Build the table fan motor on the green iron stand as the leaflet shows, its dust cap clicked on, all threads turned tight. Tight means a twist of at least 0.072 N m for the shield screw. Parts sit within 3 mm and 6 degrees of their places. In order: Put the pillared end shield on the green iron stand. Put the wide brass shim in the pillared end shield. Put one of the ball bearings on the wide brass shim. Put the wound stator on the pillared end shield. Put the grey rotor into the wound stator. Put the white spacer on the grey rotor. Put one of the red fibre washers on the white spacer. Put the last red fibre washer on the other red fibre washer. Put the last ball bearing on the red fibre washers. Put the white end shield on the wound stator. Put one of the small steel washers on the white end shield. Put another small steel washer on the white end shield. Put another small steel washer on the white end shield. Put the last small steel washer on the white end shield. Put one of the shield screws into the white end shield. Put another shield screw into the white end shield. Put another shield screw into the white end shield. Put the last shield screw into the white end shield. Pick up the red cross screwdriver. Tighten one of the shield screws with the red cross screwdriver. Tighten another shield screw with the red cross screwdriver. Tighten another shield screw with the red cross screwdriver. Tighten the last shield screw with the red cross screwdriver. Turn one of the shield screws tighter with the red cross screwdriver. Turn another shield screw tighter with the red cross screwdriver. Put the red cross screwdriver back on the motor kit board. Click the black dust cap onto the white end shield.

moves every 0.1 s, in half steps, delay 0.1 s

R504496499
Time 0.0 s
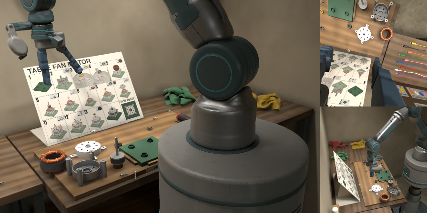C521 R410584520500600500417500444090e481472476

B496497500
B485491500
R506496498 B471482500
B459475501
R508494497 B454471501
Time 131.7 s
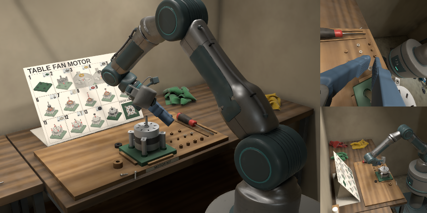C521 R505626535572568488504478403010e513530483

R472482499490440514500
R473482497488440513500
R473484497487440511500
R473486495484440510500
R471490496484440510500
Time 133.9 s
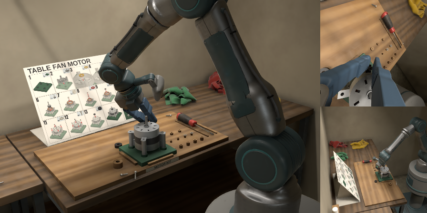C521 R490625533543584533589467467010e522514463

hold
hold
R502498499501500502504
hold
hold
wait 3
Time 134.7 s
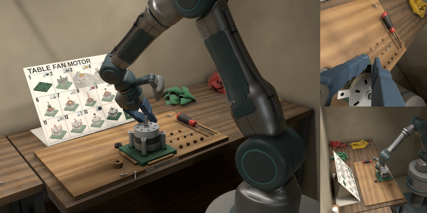C521 R490625533543584533589468467014e522514463

R502478499
R504464501502504499509
R518464504508526499500
R531480508514548497500
R538492512518562496500
R538496510517566494500
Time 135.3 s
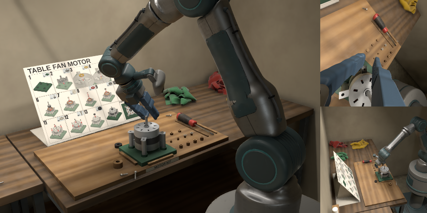C521 R494619535550582528579470447023e522515465

R541500509516566492500
R539502509515564488500
R539504509514564486500
R537506508514566485500
R539508507512566485500
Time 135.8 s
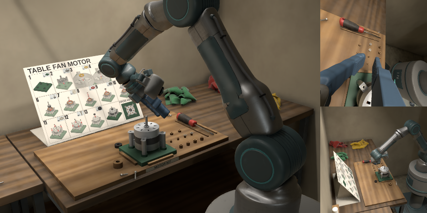C521 R503620537567574505534475409023e516524477

R536510506509564484500
R536512506507564483500
R534514505504564482500
R534518507501564480500
R534524505500564481500
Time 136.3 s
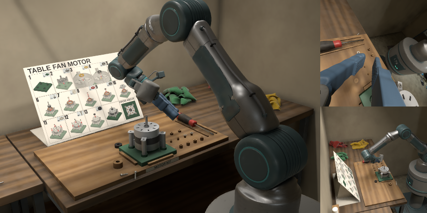C521 R511623539571565473481480404023e515534490

R532534506498564482500
R529542504496562482500
R523548505495546487500
R513546502495528493500
R506528498499512498500
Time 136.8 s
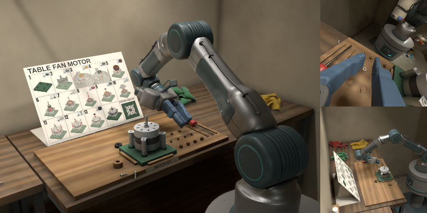C521 R518632541556554437433485427023e520550508

R501510497
hold
hold
hold
hold
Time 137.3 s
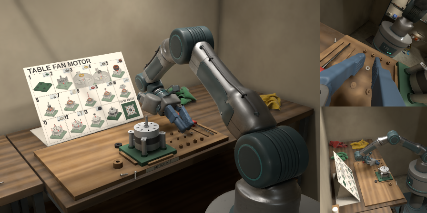C521 R519636541553553434429486431023e521553510

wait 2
R506510492500500500492
R510522488
R510524488499500498500
R506516494
R501510497
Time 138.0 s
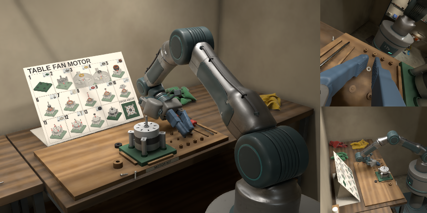C521 R520640540554552434429486431015e521553511

R501506497
hold
hold
R502500499
R504500501500500500495
hold
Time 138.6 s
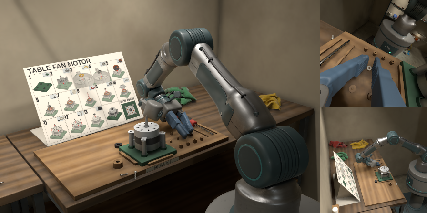C521 R520642539554552434429486431014e521554511

hold
hold
R501500497500500500497
hold
R501496497
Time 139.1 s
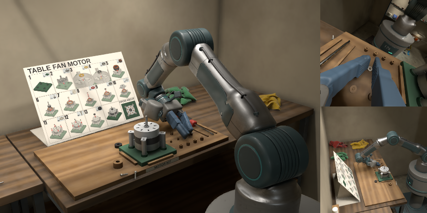C521 R521642540554552434429486431010e521555511

R501482497501498502500
R499462498501496502500
R494434496503482503500
R487418492504468505500
R477418489503450508500
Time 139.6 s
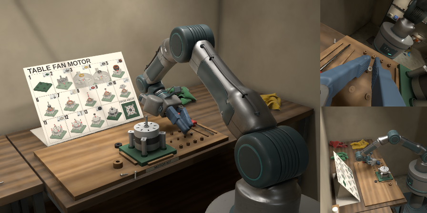C521 R521635540556553436432485428010e521550508

R473432490501440508500
R469448492501434508500
R469456490500434511500
R469464490498434511500
R469470492498436511500
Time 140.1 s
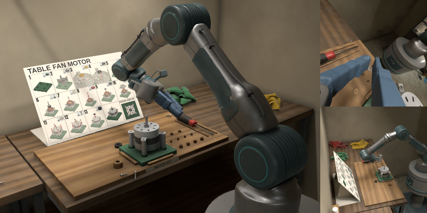C521 R513618538576560476483482403010e515531486

R469476492497436510500
R467478491495434510500
R466480489493434509500
R465482491493436509500
R465486491492436507500
